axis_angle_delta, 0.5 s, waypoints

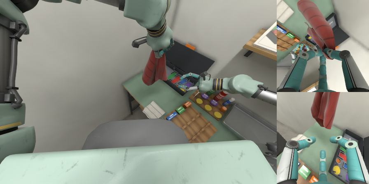R 446 -292 1035, 45 74 -50, 75 -62 -23, 45, tips 0 -31 147, 26 15 147, -27 15 146. L 498 -139 1227, 45 -36 -82, 81 56 19, 0, tips 0 10 144, 4 -4 142, -7 -4 143. Base. Head -3 56. Camera 96 -7 1494, 55 -3 -83, -5 -100 0

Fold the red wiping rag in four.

right position: -0.5 0.0 -1.0; rotation: 0.39 -0.88 -0.27 7.1; gripper: 4.6; thumb: 0.0 0.1 0.0; index: 0.1 0.1 0.0; middle: 0.0 0.0 0.0
left position: -0.4 0.3 0.0; rotation: 0.26 -0.19 -0.94 21.0; gripper: 1.9; thumb: 0.0 -2.1 -1.4; index: -2.2 1.5 -2.1; middle: 2.5 1.4 -2.1
base: 0.0 0.0 0.0
